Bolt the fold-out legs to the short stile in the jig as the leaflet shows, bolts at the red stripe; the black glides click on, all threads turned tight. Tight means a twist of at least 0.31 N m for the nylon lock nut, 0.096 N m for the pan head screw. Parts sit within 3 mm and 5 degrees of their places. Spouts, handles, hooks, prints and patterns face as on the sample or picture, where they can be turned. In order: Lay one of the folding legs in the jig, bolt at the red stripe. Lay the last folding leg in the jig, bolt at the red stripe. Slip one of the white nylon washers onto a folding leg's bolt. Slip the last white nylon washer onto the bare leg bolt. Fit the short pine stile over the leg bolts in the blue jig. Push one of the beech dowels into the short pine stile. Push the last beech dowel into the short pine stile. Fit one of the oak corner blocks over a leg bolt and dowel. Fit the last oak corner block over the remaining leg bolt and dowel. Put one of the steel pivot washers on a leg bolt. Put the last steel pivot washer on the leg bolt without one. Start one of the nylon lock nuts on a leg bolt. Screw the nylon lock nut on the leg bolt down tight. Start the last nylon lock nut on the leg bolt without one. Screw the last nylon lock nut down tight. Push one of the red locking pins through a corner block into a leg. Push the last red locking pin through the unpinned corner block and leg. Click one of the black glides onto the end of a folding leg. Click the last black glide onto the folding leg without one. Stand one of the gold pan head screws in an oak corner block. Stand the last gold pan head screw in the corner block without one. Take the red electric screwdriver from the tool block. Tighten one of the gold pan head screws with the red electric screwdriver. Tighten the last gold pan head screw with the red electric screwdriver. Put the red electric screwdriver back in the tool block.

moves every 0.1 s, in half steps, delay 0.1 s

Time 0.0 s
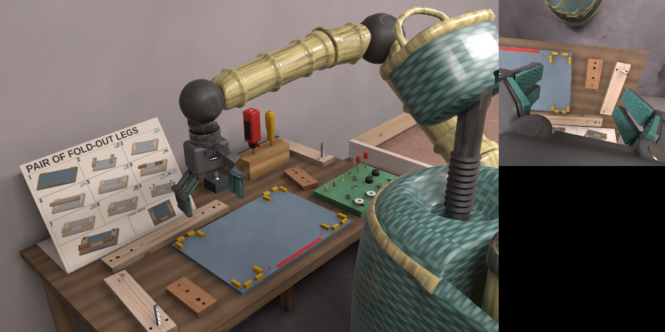C528 R476651498500600500416500446112e576584566

hold
R489512495
R472530489500498500500
R453550481500496500500
R440562476500496500466
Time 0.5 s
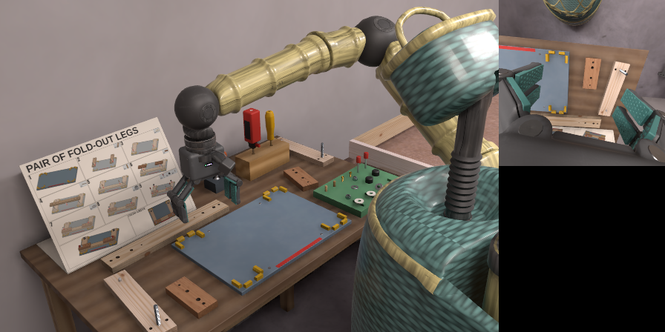C528 R471657496500600499416500445112e569586565

R434570473500494500500
R432572472
R432572472502496500500
R434572473502494500500
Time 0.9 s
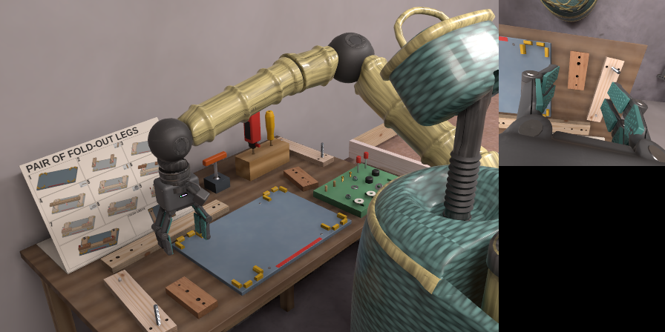C528 R457672490501600500418500442078e553595559

R434574473500494502500
R436574475500494502500
R439574478
R445572479502496502500
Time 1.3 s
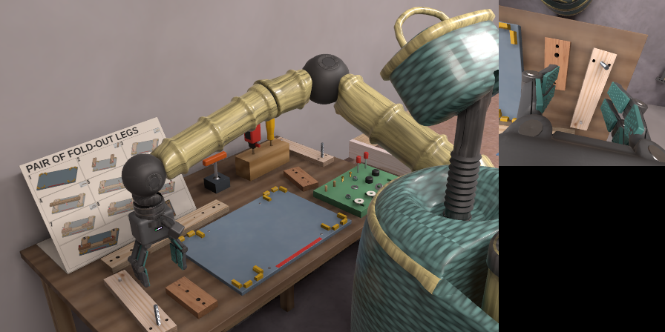C528 R443688484501600500421501439078e540605552

R461562483502496502500
R477548491e476524486
R491528496e489510493
R496510499e497502497
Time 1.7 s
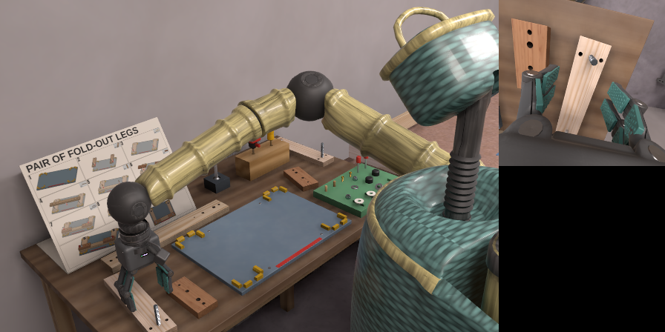C528 R438698481500600500422501438078e533611549

hold
R500500500
hold
R500510500
R500524498
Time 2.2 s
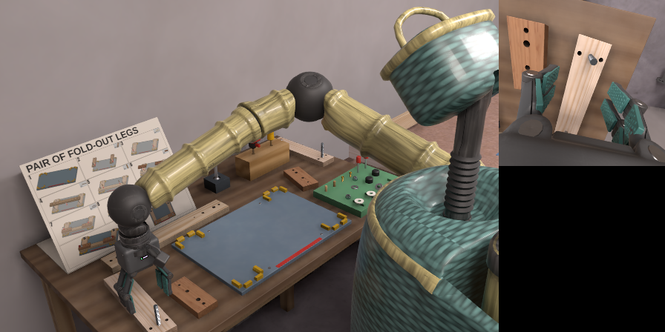C528 R437699481500600500422500438078e533611549

R498534498498500500500
R498536498
R498536500
R500534500
